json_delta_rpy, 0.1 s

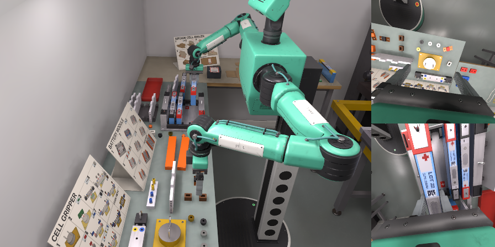R 370 -503 245, -1 -2 -100, 100 -3 -1, 32. L 354 502 353, 0 0 -100, 0 100 0, 110. Base. Camera 388 1228 1056, 2 -84 -55, -100 -3 1

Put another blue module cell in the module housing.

{"right": {"position": {"x": -1.4, "y": 5.2, "z": -12.6}, "grip": 0.20}, "left": {"position": {"x": 0.1, "y": 0.4, "z": -0.2}}}
